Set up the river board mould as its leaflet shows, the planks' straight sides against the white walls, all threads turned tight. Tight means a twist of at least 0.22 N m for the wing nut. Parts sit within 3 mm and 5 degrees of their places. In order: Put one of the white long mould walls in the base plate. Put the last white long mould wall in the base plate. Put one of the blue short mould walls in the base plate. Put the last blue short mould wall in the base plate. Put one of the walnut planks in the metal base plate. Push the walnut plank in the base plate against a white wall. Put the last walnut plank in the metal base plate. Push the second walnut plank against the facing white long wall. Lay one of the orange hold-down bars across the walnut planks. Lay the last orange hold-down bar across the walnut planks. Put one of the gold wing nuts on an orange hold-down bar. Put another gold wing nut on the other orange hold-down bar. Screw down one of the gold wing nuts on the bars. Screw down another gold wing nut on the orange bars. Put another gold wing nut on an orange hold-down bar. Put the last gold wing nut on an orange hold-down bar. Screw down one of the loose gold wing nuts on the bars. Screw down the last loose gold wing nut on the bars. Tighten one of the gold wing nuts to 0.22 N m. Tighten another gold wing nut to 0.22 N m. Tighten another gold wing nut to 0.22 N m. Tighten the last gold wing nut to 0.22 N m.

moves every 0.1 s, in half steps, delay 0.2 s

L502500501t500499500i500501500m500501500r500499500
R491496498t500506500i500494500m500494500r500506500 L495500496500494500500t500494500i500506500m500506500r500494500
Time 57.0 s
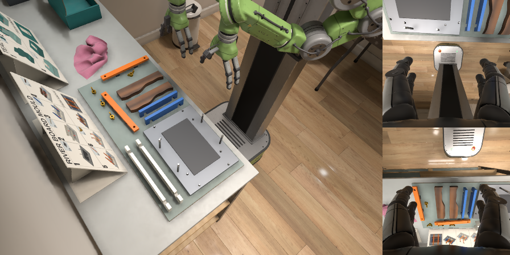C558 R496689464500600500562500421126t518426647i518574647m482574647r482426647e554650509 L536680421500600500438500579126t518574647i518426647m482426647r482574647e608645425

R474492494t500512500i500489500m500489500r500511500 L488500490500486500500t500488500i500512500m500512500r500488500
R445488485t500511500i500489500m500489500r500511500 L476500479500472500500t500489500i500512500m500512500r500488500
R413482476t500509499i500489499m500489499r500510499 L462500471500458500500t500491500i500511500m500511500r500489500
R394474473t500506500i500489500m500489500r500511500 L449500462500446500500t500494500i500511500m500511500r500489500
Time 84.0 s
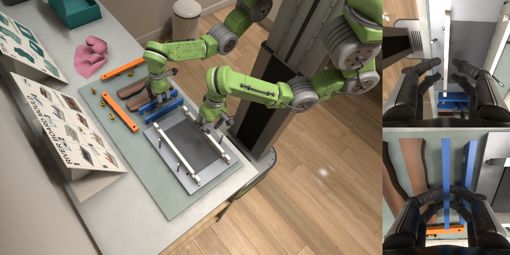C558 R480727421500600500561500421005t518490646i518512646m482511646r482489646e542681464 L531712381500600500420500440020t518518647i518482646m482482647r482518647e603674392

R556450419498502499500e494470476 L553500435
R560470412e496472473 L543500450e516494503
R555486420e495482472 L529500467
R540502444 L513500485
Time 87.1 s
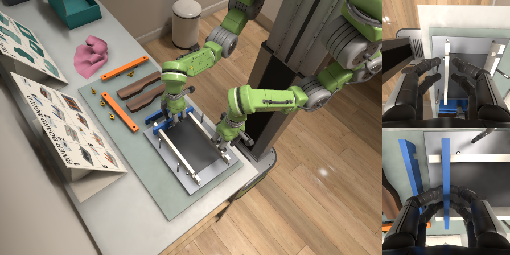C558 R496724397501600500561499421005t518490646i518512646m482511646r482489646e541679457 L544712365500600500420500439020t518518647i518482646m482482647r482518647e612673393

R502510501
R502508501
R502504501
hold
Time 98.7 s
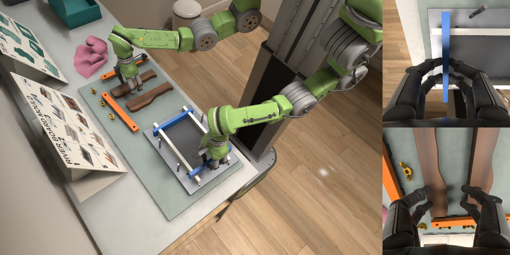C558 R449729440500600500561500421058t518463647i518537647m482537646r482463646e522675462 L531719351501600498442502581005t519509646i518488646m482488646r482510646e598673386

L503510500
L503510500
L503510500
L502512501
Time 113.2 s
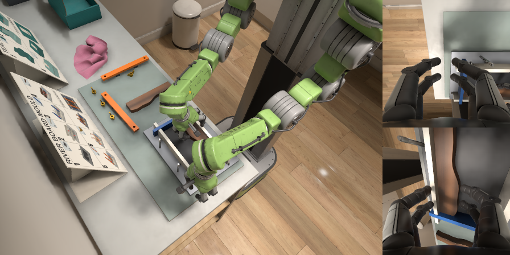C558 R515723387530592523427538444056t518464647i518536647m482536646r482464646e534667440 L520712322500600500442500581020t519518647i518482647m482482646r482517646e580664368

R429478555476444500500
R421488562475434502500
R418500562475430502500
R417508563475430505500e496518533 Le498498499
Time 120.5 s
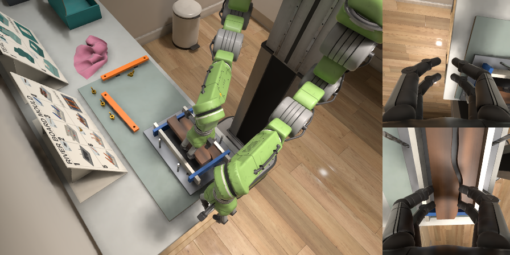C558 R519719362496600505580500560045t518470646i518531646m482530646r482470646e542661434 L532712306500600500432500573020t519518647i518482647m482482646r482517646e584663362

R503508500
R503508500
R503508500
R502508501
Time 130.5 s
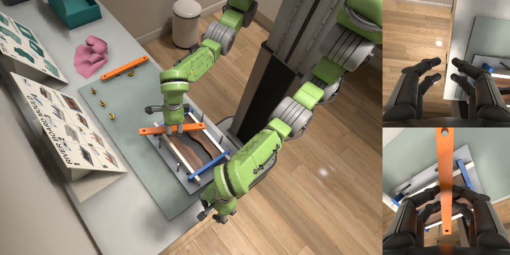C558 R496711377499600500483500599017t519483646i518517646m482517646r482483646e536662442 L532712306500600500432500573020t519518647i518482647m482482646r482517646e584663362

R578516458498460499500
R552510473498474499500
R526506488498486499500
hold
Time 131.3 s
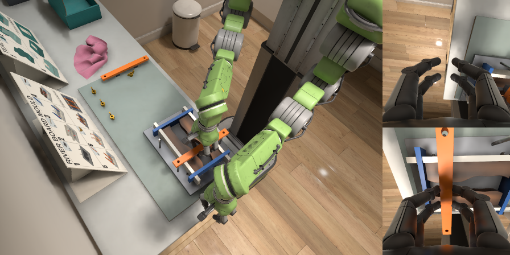C558 R523715362500600500440500580017t519483646i518517646m482517646r482483646e542663436 L532712306500600500432500573020t519518647i518482647m482482646r482517646e584663362

hold
R502500501
hold
R502504501
R500506503
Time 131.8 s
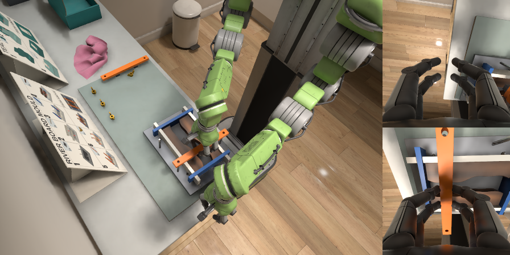C558 R523715361500600500440500580017t519483646i518517646m482517646r482483646e542663436 L532712306500600500432500573020t519518647i518482647m482482646r482517646e584663362

R500510503
R500510503
R500510503
R500510503
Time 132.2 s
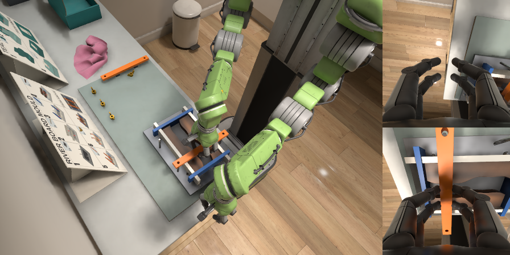C558 R523718361500600500440500580017t519483646i518517646m482517646r482483646e542664436 L532712306500600500432500573020t519518647i518482647m482482646r482517646e584663362

R500510503
R502510501
R502510504
R502508504
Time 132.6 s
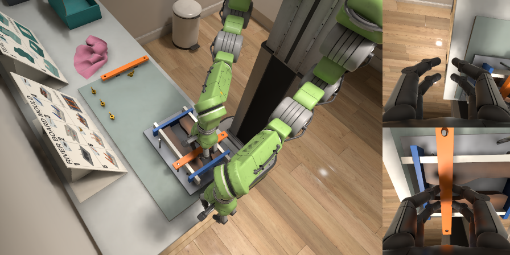C558 R523720361500600500440500580017t519483646i518517646m482517646r482483646e542665436 L532712306500600500432500573020t519518647i518482647m482482646r482517646e584663362

R500508503
R500510503
R500510503
R500508503
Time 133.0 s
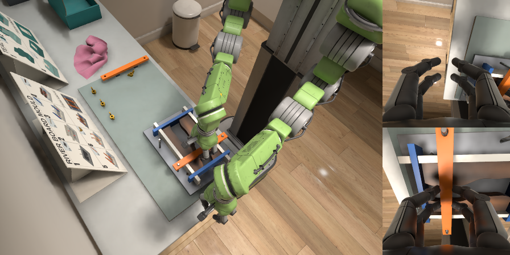C558 R523722361500600500440500580017t519483646i518517646m482517646r482483646e543666436 L532712306500600500432500573020t519518647i518482647m482482646r482517646e584663362

R500504503
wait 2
Rt500513495i500480492m500481492r500520492
Rt500502499i500496499m500496499r500504499
Rt500499500i500501500m500501500r500499500
Rt500499500i500501500m500501500r500499500
Rt500499500i500502500m500502500r500499500
Rt500498500i500502500m500502500r500498500
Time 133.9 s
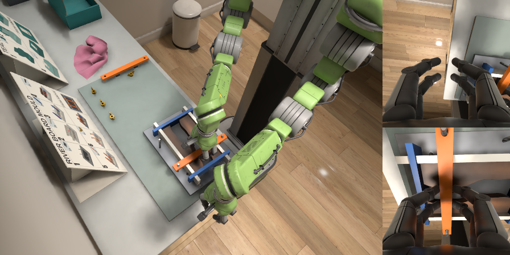C558 R523724361500600500440500580021t519481646i518519647m482518646r482481647e543667436 L532712306500600500432500573020t519518647i518482647m482482646r482517646e584663362

Rt500496500i500504500m500504500r500496500
Ri500503500m500503500
Ri500503500
Rm500502500
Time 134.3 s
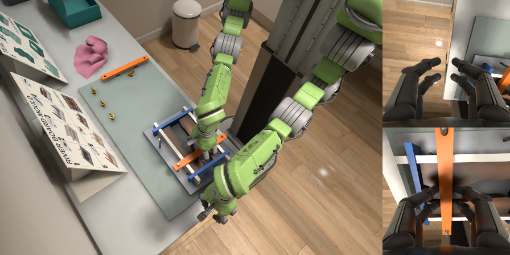C558 R523724361500600500440500580027t519478646i518521647m482521646r482478647e543667436 L532712306500600500432500573020t519518647i518482647m482482646r482517646e584663362

Rr500499500
R502498501t500499500
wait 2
R500496503
R500494503
R500486503
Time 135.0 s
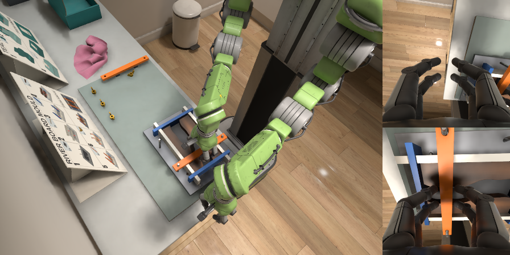C558 R523724361500600500440500580031t519476646i518524647m482524646r482476647e543667436 L532712306500600500432500573020t519518647i518482647m482482646r482517646e584663362

R500472503
R493464515500508500500
R472470539500528500500
R454484563500550500500
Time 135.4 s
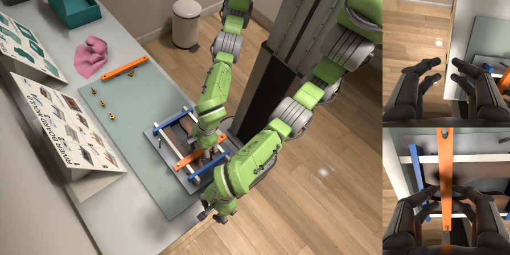C558 R523720361500600500440500580032t519476646i518524647m482524646r482476647e543666436 L532712306500600500432500573020t519518647i518482647m482482646r482517646e584663362

R441494581502564501500
R436502587502570501500
R433508590503572500500
R433510590501572498500
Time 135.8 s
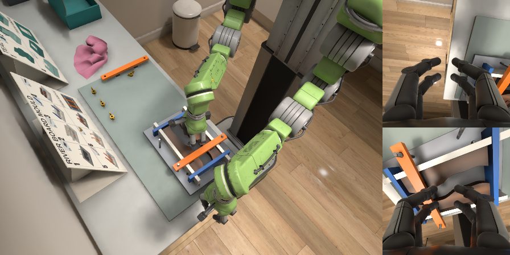C558 R513717375500600499473501596032t519476646i518524647m482524646r482476647e542667444 L532712306500600500432500573020t519518647i518482647m482482646r482517646e584663362

R433508590500574500500
R435508589502574501500
R433508590503572500500
R433510590503572500500
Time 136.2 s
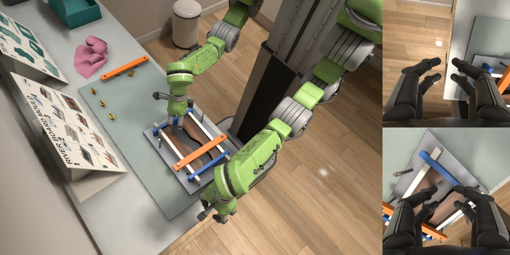C558 R500718391500600499519501598032t519476646i518524647m482524646r482476647e542670455 L532712307500600500432500573020t519518647i518482647m482482646r482517646e584663362

R433510590503572500500
R433512590502574501500
R433512590502572501500
R435510589502572501500
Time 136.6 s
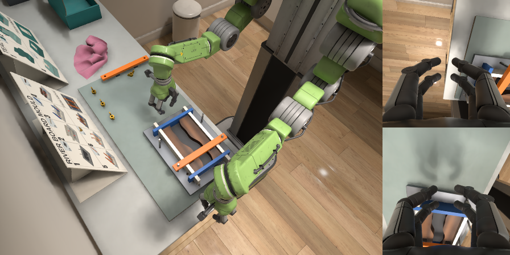C558 R485720411501600499570500571032t519476646i518524647m482524646r482476647e541673461 L532712307500600500432500573020t519518647i518482647m482482646r482517646e584663362

R435510589503572500500
R433510590503574500500
R433510590502572501500
R433510590502572501500
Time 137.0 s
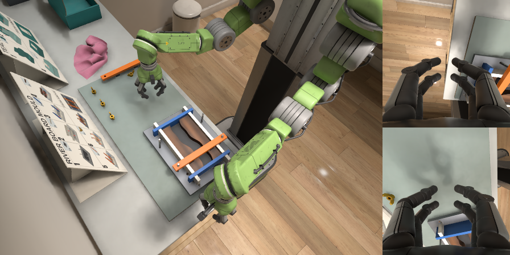C558 R471723430501600499596499527032t519476646i518524647m482524646r482476647e539676464 L532712307500600500432500573020t519518647i518482647m482482646r482517646e584663362

R433510590502572501500
R433510590502574501500
R433510590503572503500
R434508586503570500500
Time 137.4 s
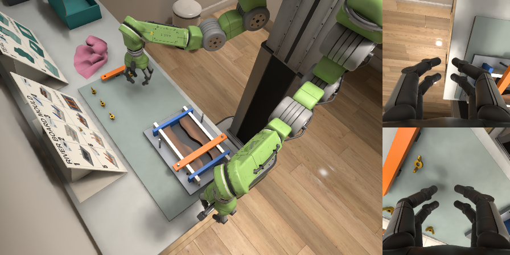C558 R457725448501600499597499475032t519476646i518524647m482524646r482476647e531678466 L532712307500600500432500573020t519518647i518482647m482482646r482517646e584663362

R438508581502566501500
R447506571502558501500
R464504551502542501500
R478502532502526501500
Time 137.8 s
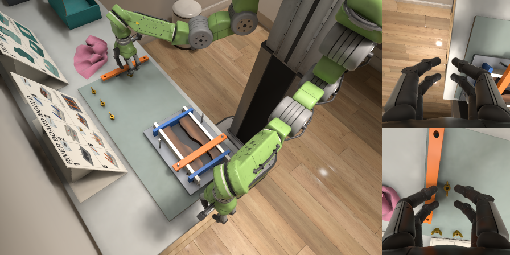C558 R443728466501600499573499432032t519476646i518524647m482524646r482476647e520678469 L532712307500600500432500573020t519518647i518482647m482482646r482517646e584663362

R491500513
hold
R503498500502500501500
hold
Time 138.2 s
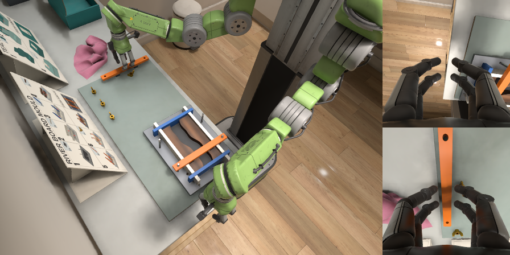C558 R439728471501600500561499421032t519476646i518524647m482524646r482476647e515678471 L532712307500600500432500573020t519518647i518482647m482482646r482517646e584663362

R502498501
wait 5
R503498500
hold
hold
R503510497
